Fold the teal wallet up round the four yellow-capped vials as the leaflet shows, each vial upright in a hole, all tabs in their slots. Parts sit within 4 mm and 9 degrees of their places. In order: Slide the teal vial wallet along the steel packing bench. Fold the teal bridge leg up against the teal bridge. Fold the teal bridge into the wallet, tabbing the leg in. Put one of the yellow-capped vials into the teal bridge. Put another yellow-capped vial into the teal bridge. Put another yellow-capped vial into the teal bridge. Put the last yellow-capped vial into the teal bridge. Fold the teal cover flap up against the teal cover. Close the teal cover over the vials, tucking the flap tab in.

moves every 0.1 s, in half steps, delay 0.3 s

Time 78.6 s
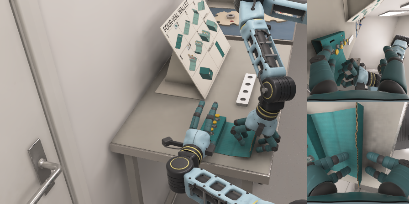C535 R559691457476597510589526462032t519476609i519524609m481524609r481476609e565598516 L527668456539508592504400507112t519566631i519434631m481434631r481566631e562651356

R484494510491500482500
R482474509
R471448513e520470523
R454436522i500499500m500499499e525460526
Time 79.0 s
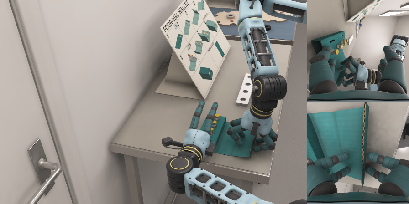C535 R557692458484598507590517461032t519476609i519524609m481524609r481476609e567598519 L527668456539508592504400507112t519566631i519434631m481434631r481566631e562651356

R435434528 Li500476487
R460456518501500503500m500498499
R520486492504500506500 Li500477487
R564526474508500515500m500498499 Lm500474484
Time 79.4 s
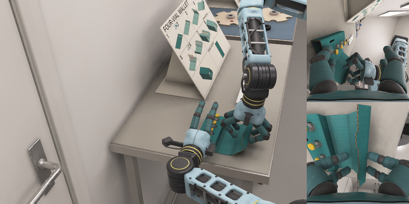C535 R552684460487599505591514461033t519476609i519525609m481525610r481476609e570595524 L527668456539508592504400507112t519566631i519434631m481434631r481566631e562651356

R567568473513500524500i500499500
R545576482510500525500
R521556493m500500501
Li500477485
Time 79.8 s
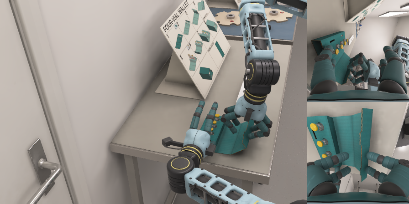C535 R555682459482598508590520461032t519476609i519524609m481524609r481476609e570592523 L527668456539508592504400507112t519566631i519434632m481434631r481566631e562651355

hold
hold
Li500476485
R500500500
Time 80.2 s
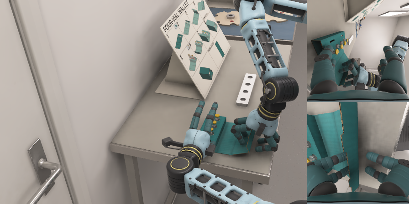C535 R558691458473595512588530462032t519476609i519524609m481524609r481476609e565597515 L527668456539508592504400507112t519566631i519434632m481434631r481566631e562651356

hold
hold
R497502501
Li500477486
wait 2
R492502507498498495500
